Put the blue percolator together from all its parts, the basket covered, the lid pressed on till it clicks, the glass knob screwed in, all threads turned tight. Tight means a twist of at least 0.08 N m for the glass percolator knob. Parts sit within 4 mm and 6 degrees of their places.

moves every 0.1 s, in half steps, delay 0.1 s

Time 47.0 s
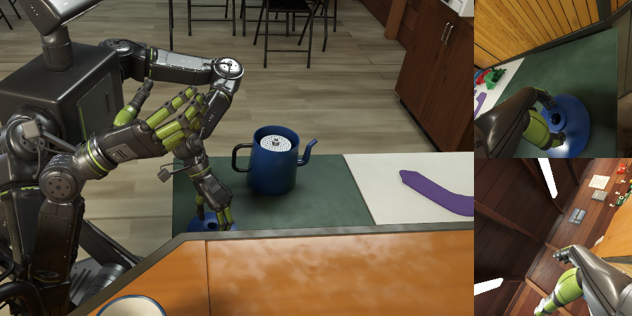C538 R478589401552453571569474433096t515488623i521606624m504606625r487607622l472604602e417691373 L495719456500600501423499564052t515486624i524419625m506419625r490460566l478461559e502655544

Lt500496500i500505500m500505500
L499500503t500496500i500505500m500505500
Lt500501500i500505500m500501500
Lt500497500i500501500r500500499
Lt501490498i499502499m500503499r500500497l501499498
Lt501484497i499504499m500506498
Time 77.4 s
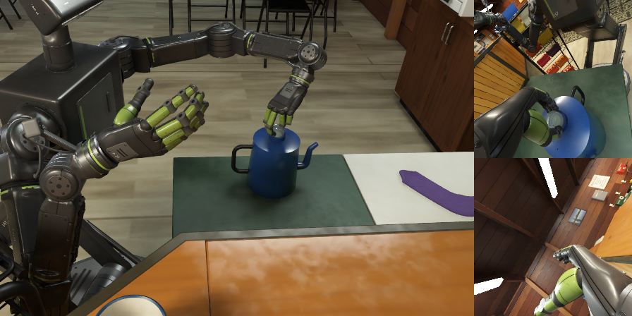C538 R478589402552453571569474433096t515488623i521606624m504606625r487607622l472604602e417691373 L539677511501600500572499569030t514475624i524432625m506428625r490458556l478458551e497636565

L496508499503534501500
L495506497503534501500
L495506497503534501500
L494506500503534501500
L493506498502534499500e506480467
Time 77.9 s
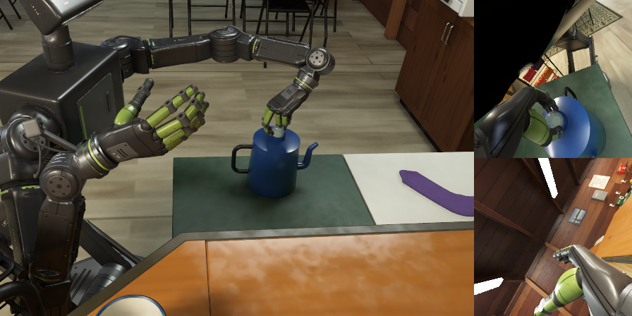C538 R478589402552453571569474433096t515488623i521606624m504606625r487607622l472604602e417691373 L539677511500600500590500544030t515475624i524432625m506428625r490458556l478458551e500636556

L496506499502534499500e505466463
L496502499502534499500e503462459
L495502497502536499500e502462455
L495500497502536499500e498464456
L496500499502534499500e496466457
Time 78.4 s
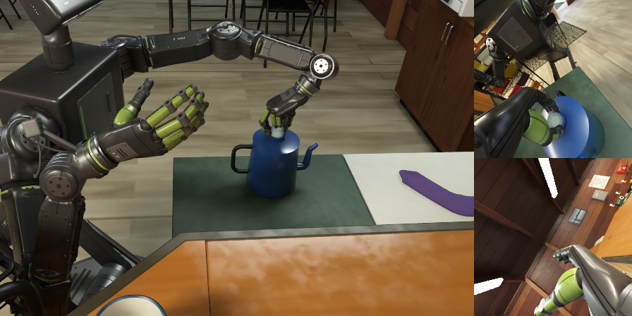C538 R478589402552453571569474433096t515488623i521606624m504606625r487607622l472604602e417691373 L539678511501600500599499515029t517474624i524433625m506428625r490458556l478458551e501628547

L497500503503526501500
hold
hold
L496500501500502500500t496487497i500501500m500508498r500499500
hold
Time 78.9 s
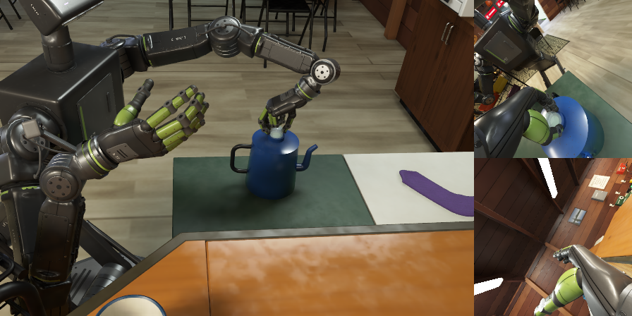C538 R478589402552453571569474433096t515488623i521606624m504606625r487607622l472604602e417691373 L539678511500600501600500497028t517473624i524433624m506427625r490458556l478458551e500624542

hold
L498498501500500500500
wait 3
L498498501500500500500
Lt496489497m500509497
hold
hold
L496500501t497492498m500507498
L494500500503498501500t499498500i500501500m500502500
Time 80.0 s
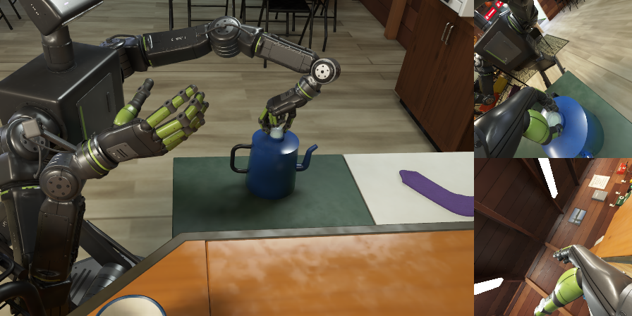C538 R478589402552453571569474433096t515488623i521606624m504606625r487607622l472604602e417691373 L539678511500600500600500497027t516472624i524433625m506427625r490457556l478458551e500624542

L496500499503484501500t500501500i500499500m500499500
L495500497501466502500t500503500i500496500m500496500
L496500499498458501500t500506500i500493500m500494500e501514535
L498498501500458500500t499511500i500489501m500492500r500502504l501502503
L499496503500458500500t499510500i500492501m500498500r500501504l501502506
